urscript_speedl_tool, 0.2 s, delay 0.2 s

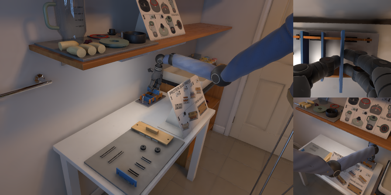R 96 646 1402, -11 98 14, 63 -4 78, 0, tips 0 -13 176, 15 10 178, -15 10 178. Base. Camera 732, 3 46 89, 100 -6 0

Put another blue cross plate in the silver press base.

speedl(in_tool([-0.007, 0.004, 0.026, 0.00, 0.00, 0.00]), a=5)
rq_move(255)
set_thumb([0.000, 0.000, 0.000])
set_index([0.000, 0.000, 0.000])
set_middle([0.000, 0.000, 0.000])
set_base([0.000, 0.000, 0.00])
